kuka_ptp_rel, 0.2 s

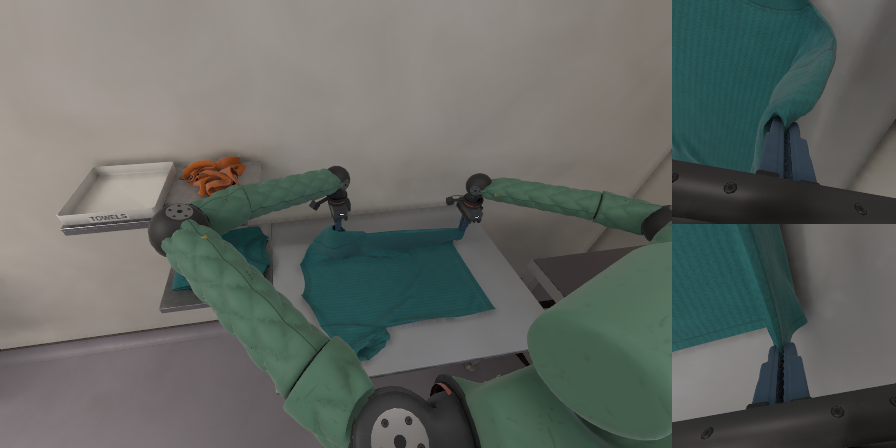R joints 91 48 -101 96 -91 79 -44, 827 -277 119, 0 0 -100, 100 4 0, 3. L joints 105 46 -112 102 99 -75 -31, 797 236 196, 1 -4 -100, 99 11 1, 4. Torso joints 698. Base. Camera -29 343 966, 73 -9 -67, -11 -99 2

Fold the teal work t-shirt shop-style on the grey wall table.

R: PTP_REL {A1 -0.31, A2 0.81, A3 -0.23, A4 1.56, A5 -0.56, A6 -0.39, A7 0.83}
R: GRIP(1.5)
L: PTP_REL {A1 0.41, A2 0.36, A3 -1.55, A4 2.60, A5 -1.13, A6 0.05, A7 -2.36}
L: GRIP(2.0)
